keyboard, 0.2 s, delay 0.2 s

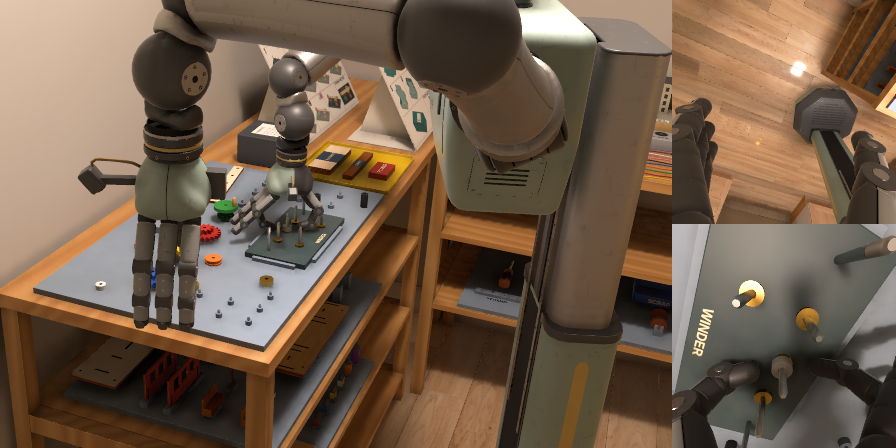R -53 779 1586, -3 100 -1, -98 -3 -18, 42, tips 0 -31 129, 23 103 129, 0 29 130, -23 103 129. L -146 479 841, 0 100 0, 1 0 100, 126, tips 0 76 145, 23 -74 147, 0 -74 147, -23 -74 147. Base. Camera 806, 3 43 90, 100 -6 0

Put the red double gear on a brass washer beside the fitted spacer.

R> r21
